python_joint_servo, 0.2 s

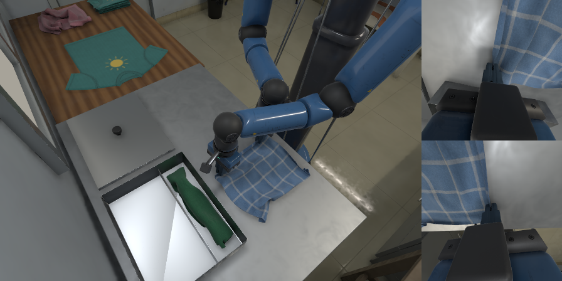R joints -50 -9 108 0 -98 51, 275 11 18, 1 0 -100, -3 -100 0, 2. L joints -29 14 81 0 -94 -155, 470 -1 19, 2 0 -100, 7 100 0, 3. Torso joints 730. Base. Camera 787 235 729, -43 -39 -81, -69 72 2
right.servo_j([-0.864, -0.162, 1.885, -0.006, -1.716, 0.893])
right.gripper.move(0.002)
left.servo_j([-0.508, 0.240, 1.422, -0.005, -1.643, -2.709])
left.gripper.move(0.003)
torso.move(0.730)
base.move(0.000, 0.000, 0.000)

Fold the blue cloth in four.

right.servo_j([-0.888, -0.172, 1.987, -0.054, -1.783, 0.843])
right.gripper.move(0.000)
left.servo_j([-0.489, 0.206, 1.561, -0.009, -1.701, -2.668])
left.gripper.move(0.000)
